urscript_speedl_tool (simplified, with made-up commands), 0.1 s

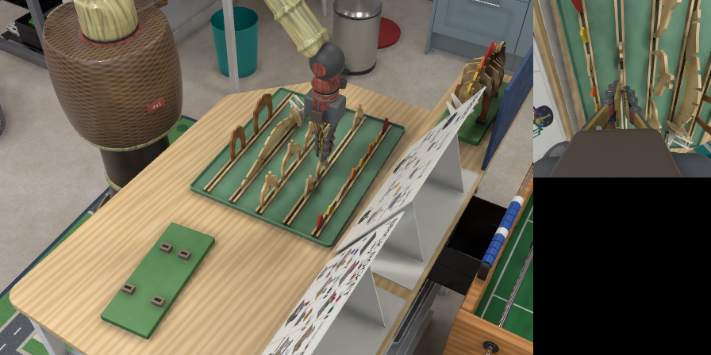R 109 1072 1165, 0 100 0, -86 0 51, 5. Base. Camera 1171, -2 71 71, 100 3 0

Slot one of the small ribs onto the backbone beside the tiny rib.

speedl(in_tool([-0.012, 0.025, -0.165, 0.01, 0.00, -0.29]), a=5)
rq_move(255)
set_base([0.000, 0.000, 0.00])
